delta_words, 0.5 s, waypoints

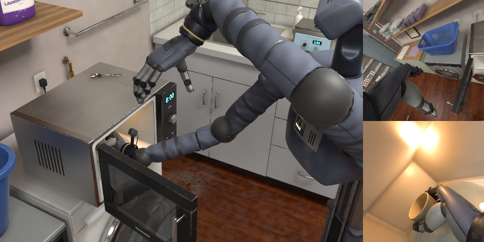R -331 934 1309, -100 5 -1, -1 0 100, 72, tips 15 3 124, 20 90 125, 4 90 125, -13 90 121, -28 89 109. L -35 461 839, 0 100 0, 97 0 26, 96, tips 15 12 123, 21 -106 124, 4 -106 125, -13 -107 122, -28 -104 102. Camera 1913, 0 54 84, 100 -1 0

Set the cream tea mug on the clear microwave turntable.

R up 1 open 24t500484499i500513500m500517500r500517500l500513495 L right 1 tipaway 0
